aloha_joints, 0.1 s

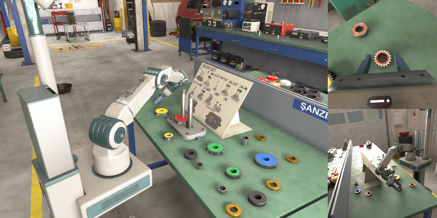R joints -22 68 3 45 40 84 63, 605 401 18, -46 54 -71, 76 64 0, 59. Torso joints 468. Base. Camera -276 -767 644, 56 70 -43, 77 -63 -2
[-0.390, 1.188, 0.050, 0.778, 0.703, 1.475, 1.105, 0.54, 0.468, 0.000, 0.000, 0.000]

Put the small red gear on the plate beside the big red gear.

[-0.390, 1.189, 0.050, 0.775, 0.703, 1.475, 1.105, 0.28, 0.468, 0.000, 0.000, 0.000]
